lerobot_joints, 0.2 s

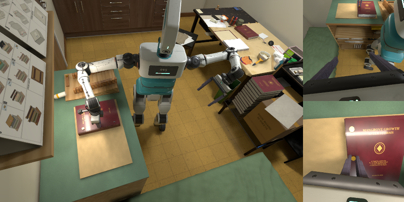R joints 64 79 -64 103 85 -92 -70, 407 -448 65, 0 0 -100, -100 -5 0, 17. L joints 55 106 -35 123 -41 80 -44, 307 292 259, 13 -58 -80, -93 -35 10, 128. Torso joints 376. Base. Camera 986 -248 1151, -58 14 -80, 8 99 12
{"right_j1.pos": 64.1, "right_j2.pos": 79.1, "right_j3.pos": -63.7, "right_j4.pos": 102.6, "right_j5.pos": 85.5, "right_j6.pos": -91.9, "right_j7.pos": -70.3, "right_grip.pos": 13, "left_j1.pos": 55.1, "left_j2.pos": 106.4, "left_j3.pos": -35.2, "left_j4.pos": 123.3, "left_j5.pos": -41.3, "left_j6.pos": 79.6, "left_j7.pos": -43.6, "left_grip.pos": 100, "t1.pos": 376.3, "forward.pos": 0.0, "left.pos": 0.0, "turn_left.pos": 0.0}

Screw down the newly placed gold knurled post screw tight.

{"right_j1.pos": 64.7, "right_j2.pos": 78.9, "right_j3.pos": -64.0, "right_j4.pos": 102.5, "right_j5.pos": 85.6, "right_j6.pos": -92.2, "right_j7.pos": -42.7, "right_grip.pos": 0, "left_j1.pos": 55.2, "left_j2.pos": 106.5, "left_j3.pos": -35.4, "left_j4.pos": 123.3, "left_j5.pos": -41.3, "left_j6.pos": 79.5, "left_j7.pos": -43.7, "left_grip.pos": 100, "t1.pos": 376.5, "forward.pos": 0.0, "left.pos": 0.0, "turn_left.pos": 0.0}
